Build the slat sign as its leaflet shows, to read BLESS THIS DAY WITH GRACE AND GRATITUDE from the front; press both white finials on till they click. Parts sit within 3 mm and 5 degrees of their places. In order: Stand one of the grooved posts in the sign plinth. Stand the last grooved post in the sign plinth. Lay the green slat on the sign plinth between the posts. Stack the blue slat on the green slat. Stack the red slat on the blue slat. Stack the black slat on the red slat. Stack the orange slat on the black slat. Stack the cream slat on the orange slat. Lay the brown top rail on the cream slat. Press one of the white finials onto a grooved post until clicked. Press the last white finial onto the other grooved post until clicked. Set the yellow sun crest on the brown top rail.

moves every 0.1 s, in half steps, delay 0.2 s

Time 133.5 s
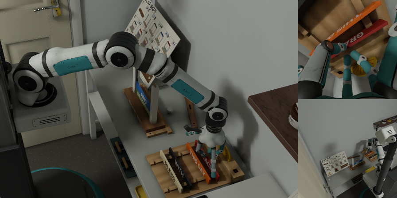C543 R569823517499600500593501537016t500484646i613463629m509513646r491513646l388463630e482707528

R498504499501498498500
R500512500
R502520501
R502526501
R498524499
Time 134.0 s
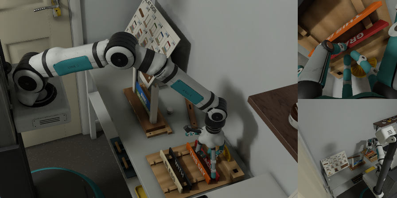C543 R569824517500600500592500538016t500484646i613463629m509513646r491513646l388463630e483708528

R498514499
hold
hold
hold
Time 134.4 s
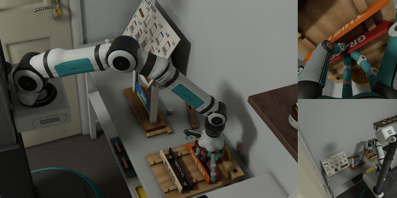C543 R569829517500600500592500538016t500484646i613463629m509513646r491513646l388463630e484711528

Rt500503500m498497500r502498500l499500499
R497498501t500505500m498496500r503497500
Rm497496500
Rt500505500m497496500r503496500
Rt500505500m497496500r503496500
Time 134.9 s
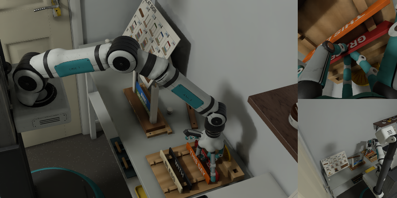C543 R569829517500600500592500538012t500486647i613463629m508511647r492512646l389464631e484711528

R498496499t500500499m499499500r503496500
R498486499t500503498m497496498r502497498
R498472499t500510494i496502504m494492494r505493494l501500500
R498448499t500516491i494502505m491488491r508489491l503501503
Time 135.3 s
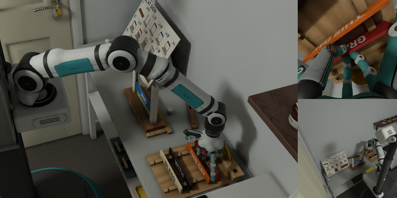C543 R569829517500600500592500538007t500489648i613463629m507509648r493509648l389464631e484711528

R494430504501500498500t500517490i494502505m490487490r509488491l506502505
R481430523501500496500i494502505r509488491l506502505
R465440542502500494500i494502505l506502504
R452442559503500493500i494502505l505502504
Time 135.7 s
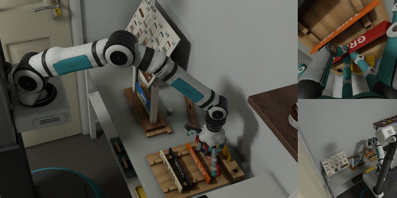C543 R569819518501600500592499538004t500490646i608465633m506508647r494508646l393465635e481704529

R445440567505500491500i494502504l504501503
R441440570505500491500i494502504l505502503
R441442570505500491500i494502504l502501501
R441440570505500491500i493502504
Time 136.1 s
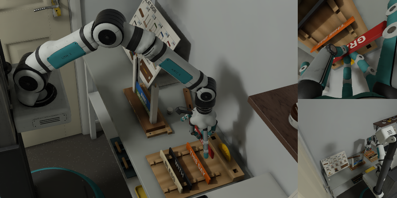C543 R560806530507600503592492538004t500491646i602467638m506508647r494508646l399467639e470687534

R442440568505500491500i494502504l503501501
R442440568505500491500
R442442568507500492500i496501502l505502503
R444442569507500492500i499500500l506502503
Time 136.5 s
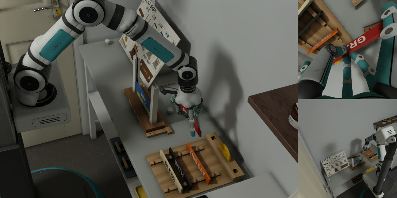C543 R547793545515599506591484537004t500491646i594469643m506508647r494508646l402468641e455672540

R444442569505500491500
R442440568505500491500i499501500r509489491
R440440567505500491500
R436444566505500491500
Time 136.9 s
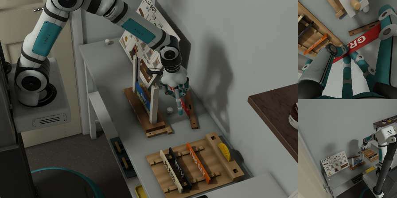C543 R535780561522597510590476536004t500491646i591470644m506508647r494508646l409471644e438662544

R433450562507500492500
R423458556508500490500
R414468551506500489500
R410478540505500491500
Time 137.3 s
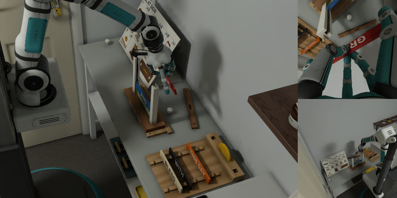C543 R521768576529595514588468535004t500491646i590471645m506508647r494508646l410471645e419657544

R413488531505500491500
R436504523505500493500
R462516515
R489524511502500501500
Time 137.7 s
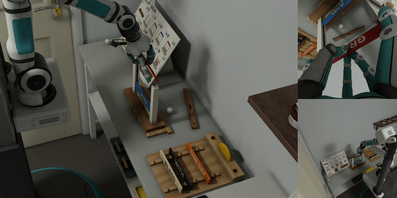C543 R502763587537591517585460533004t500491646i590471645m506508647r494508646l410471645e400655538

R504524506
R506514500
hold
R501498498
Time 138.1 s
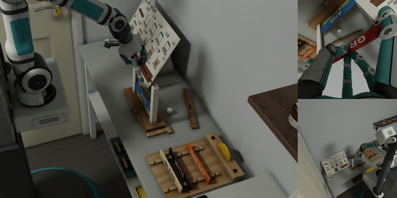C543 R498768590538591518585458532004t500491646i590471645m506508647r494508646l410471645e400655538

Ri499500500m490487490r508489492l501500500
hold
hold
R500500496
R502500494
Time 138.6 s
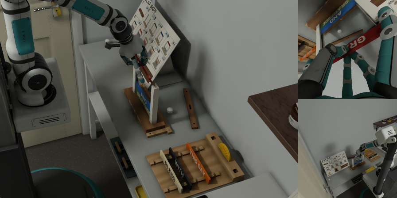C543 R499768590538591518585458533004t500491646i589471645m506508647r494508646l411471645e400655538

hold
hold
hold
R504502500503498499500
R513504499505496498500
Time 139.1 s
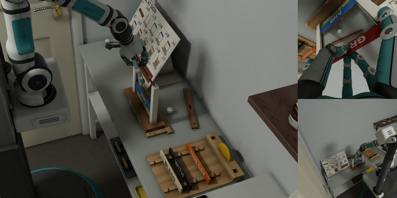C543 R499769589538591518585458533004t500491646i589471645m506508647r494508646l411471645e401655538

R513508499504498500500
R509508499
R503508499
R501506498
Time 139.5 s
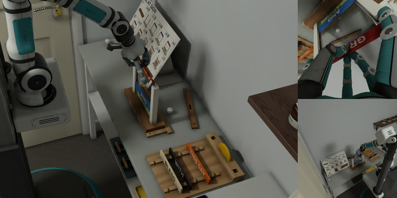C543 R501770590538590521584457533004t500491646i589471645m506508647r494508646l411471645e403655539

R500504494
R501500492t500516490m489487490r509490493
R500500494497500497500
R501502498494500498500
